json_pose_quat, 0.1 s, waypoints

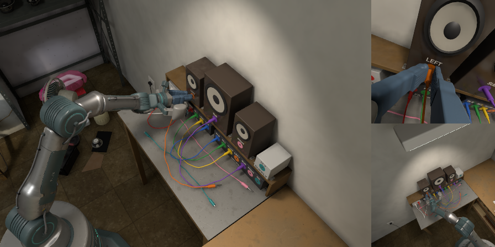R 724 399 167, 91 18 -36, 25 -96 14, 12. Base. Camera 456 -517 1167, 16 60 -78, 95 -30 -3
{"arm": {"position": [0.724, 0.399, 0.167], "rotation": [0.014, -0.813, -0.142, -0.565], "gripper": 0.012}, "base": [0.000, 0.000, 0.000]}

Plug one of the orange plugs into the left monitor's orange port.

{"arm": {"position": [0.740, 0.404, 0.167], "rotation": [0.010, -0.814, -0.137, -0.564], "gripper": 0.000}}
